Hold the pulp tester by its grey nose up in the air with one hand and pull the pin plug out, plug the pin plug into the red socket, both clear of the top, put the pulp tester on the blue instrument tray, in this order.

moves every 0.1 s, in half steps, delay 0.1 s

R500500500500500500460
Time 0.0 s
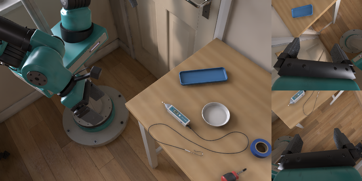C556 R453654337556581481511471405094 L492650449528583452409539514094

R504500498499498502460 L501504493503504500500
R510502498499494504460 L503512481507510498500
R518502494498488509460 L506522458512522495500
R529504493497482513460 L510534438521536491500
R539506491500476516460 L512544421525546489500
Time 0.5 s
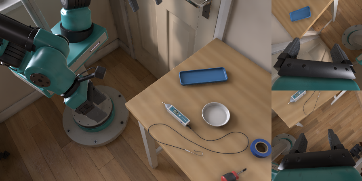C556 R456654336553583484518470406060 L493654443525586455413540529094

R542504491501470514465 L513548414526550488500
R541504492504468511500 L514548412526552488500
R539504494506470508500 L514548412523554488460
R531502495505476504500 L512548411522554487460
R522502495503482503500 L515550408522556487460
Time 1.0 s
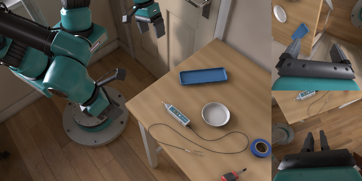C556 R467656334546589500546476415020 L496667419516593467445536575085

R511500499503490500500 L515548411522558487460
L515548411522562487500
R500500500 L514546412519562487500
L514546415516562487500
L513542419515562489500
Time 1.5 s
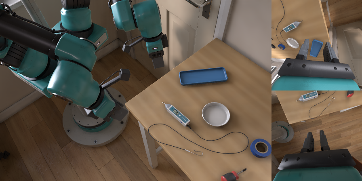C556 R470656333546589504551477417020 L499680394513597478499522597041

L514540425515560489500
L512538429515560489500
L511536434513558490500
L510532438512556492500
L508528447509552492500
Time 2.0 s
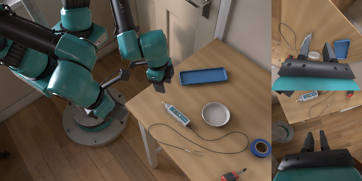C556 R470656333546589504551477417020 L502692372511598485559505581040

L505520463507540495500
L503514474505526497500
L503506487503514497500
hold
hold
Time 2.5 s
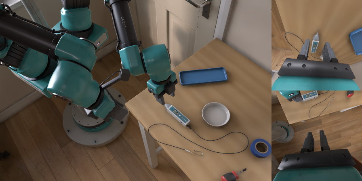C556 R470656333546589504551477417020 L503695366511598487576500565040

L500502500
L500514500503500503500
L498526499506500505500
L500538497509500508500
L500544497509500508500
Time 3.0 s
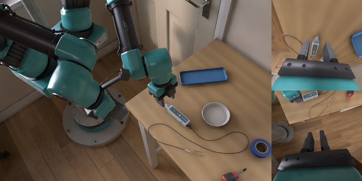C556 R470656333546589504551477417020 L503699366509599490576500565040

L500544500508500506500
L500536500
L500528500
L500518500
L500510500
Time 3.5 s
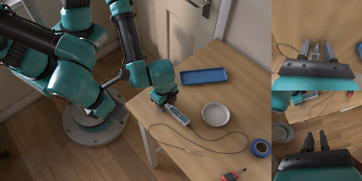C556 R470656333546589504551477417020 L503709366505600495576500565040

hold
hold
hold
L500500500502500501460
hold
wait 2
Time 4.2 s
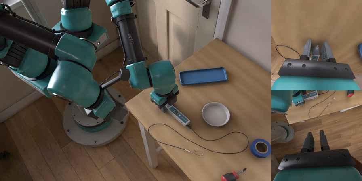C556 R470656333546589504551477417020 L503710366505600495576500565027

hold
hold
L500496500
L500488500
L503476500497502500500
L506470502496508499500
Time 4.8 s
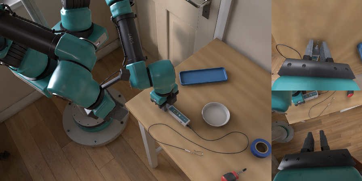C556 R470656333546589504551477417020 L503709366505600495576500565023

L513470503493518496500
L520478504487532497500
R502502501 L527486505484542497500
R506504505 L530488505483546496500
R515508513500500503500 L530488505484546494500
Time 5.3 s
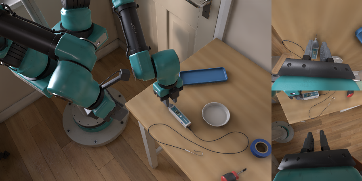C556 R470656333546589504551477417020 L508702367504599483591504542017

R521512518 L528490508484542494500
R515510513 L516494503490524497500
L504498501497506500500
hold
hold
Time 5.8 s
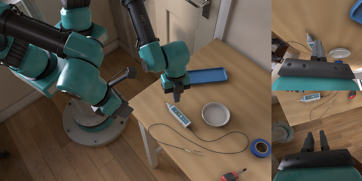C556 R473658336545589504552478417020 L513700367501596474598504519000

L498500499
L498500499502496501540
L494502498504488501500
L488502498509480502500
L483502496513472503500
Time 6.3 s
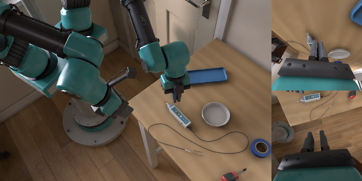C556 R473658336545589504552478417020 L512700367501597475597505523009

L481502495514468502500
L480504493514468502500
L481506495515468504500
L481506495515470504500
L485510496512476502500
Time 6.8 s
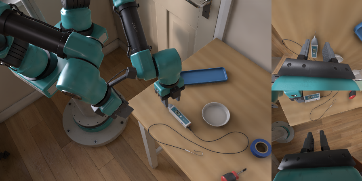C556 R473658336545589504552478417020 L507701366504599489586502551040

L491520498504488501500
L497526500502496501500
L500526500
L500526500
L500522500
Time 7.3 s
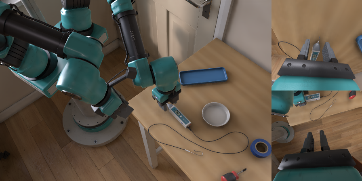C556 R473658336545589504552478417020 L505707366504600495580500560040

L500514500
hold
hold
hold
L503500500
L504500501500500500460
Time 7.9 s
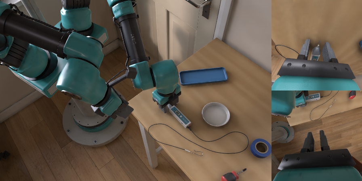C556 R473658336545589504552478417020 L505710366504600495580500560040

hold
hold
hold
hold
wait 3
L500500500500500500510
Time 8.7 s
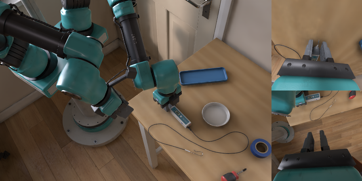C556 R473658336545589504552478417020 L505710366504600495580500560024

L500500500500500500505
hold
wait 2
L499500502
L497500503500500500471
hold
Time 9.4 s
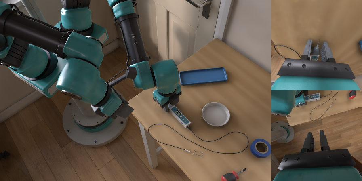C556 R473658336545589504552478417020 L505710366504600495580500560025

hold
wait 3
L500494500
L500486500
L500482500
L500484500
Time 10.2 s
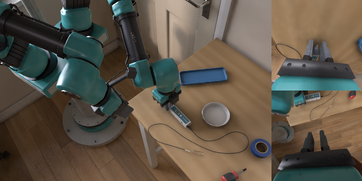C556 R473658336545589504552478417020 L505708366504600495580500560023

hold
hold
L500500500
hold
L500498500498500499500
L501492498498502499500
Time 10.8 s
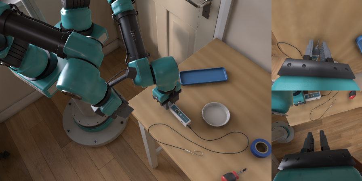C556 R473658336545589504552478417020 L505706366504600494580500560023

L503486500498504499500
L512482502494516498500
L519482505488528498500
R505502504 L526484506484538497500
R509506508 L527488505483544496500
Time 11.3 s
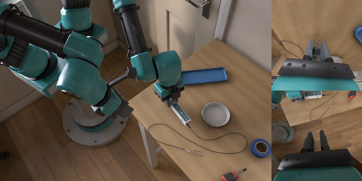C556 R473658336545589504552478417020 L508702367504599488588502547023

R518510515 L529488506483544496500
R524514521 L529488506480546496500
R531518526 L529488506480546496500
R532520530 L529488506483546496500
R534520531 L527488505483546496500
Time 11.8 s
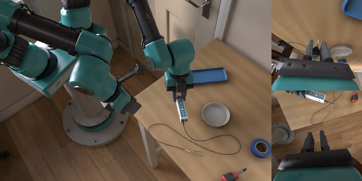C556 R480662342545589504552478417020 L516699368498595470600503504023

R535520530 L528490508481546495500
R535520530 L528488508480546496500
R534520531 L528488508481548497500
R532520530500500500500 L526488506483548496500
R535520530 L525488508483546496500
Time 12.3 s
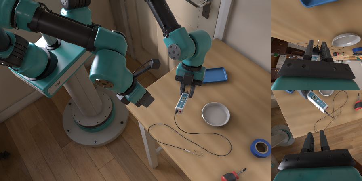C556 R489667350545589504552478417020 L524696370484589458591497460023

R535520530 L526490509483546496500
R532518530 L526490509480546496500
R531518529 L526488509480548496500
R529516525 L526490509483544496500
R520512517 L520492507487534497500
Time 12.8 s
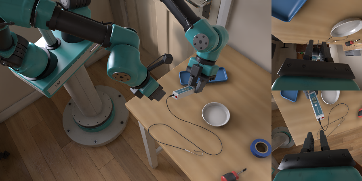C556 R499673358545589504552478417020 L531693372467582453565484426023

R512506510500500497500 L512494505491522498500
R506502505 L506496502496512499500
hold
R500500500
hold
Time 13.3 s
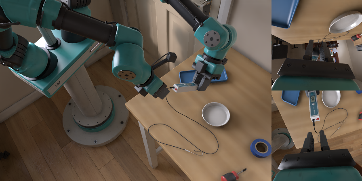C556 R501674360546589504552477417020 L533692373461580454553478418023

R500502500
R505504504
R511508509
R517512511
R518512510
R516512509
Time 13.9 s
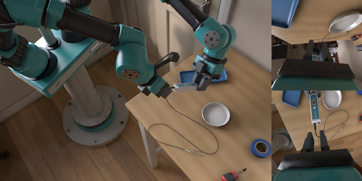C556 R504676362546589504552477417020 L533692373462580454553479418023

R515510507
R512508505
R507504504
R505502504
hold
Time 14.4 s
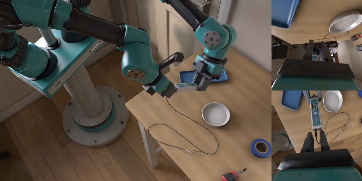C556 R507678363546589504552477417020 L533692373462580454553479418023

hold
R500500500502500501479
hold
hold
hold
hold
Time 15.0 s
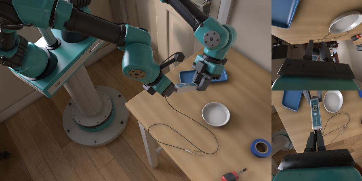C556 R507678363545589505552478417004 L533692373461580454553478418023

hold
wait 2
R495498496
R491496495
R487492494
R485490493
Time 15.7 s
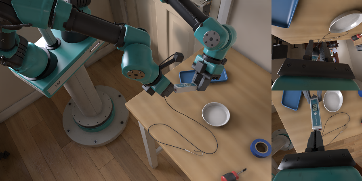C556 R506678363545589505552478417003 L533692373461580454553478418023

R489490488
R498492487
R505494488
R509496489
R510502495
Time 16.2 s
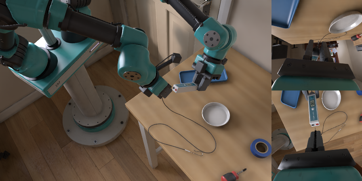C556 R505676360545589505552478417003 L533692373462580454553479418023

R508504499
R506502502
hold
hold
hold
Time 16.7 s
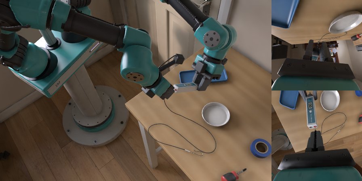C556 R506676360545589505552478417003 L533692373462580454553479418023

R500502500
R502504501
R506504502
R509504505
R510506506
R513508506
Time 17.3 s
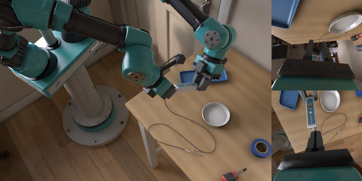C556 R508677360545589505552478417003 L534692373462580454553479418023

R513508506
R510508506
R507506504
hold
R502502501
R497500500
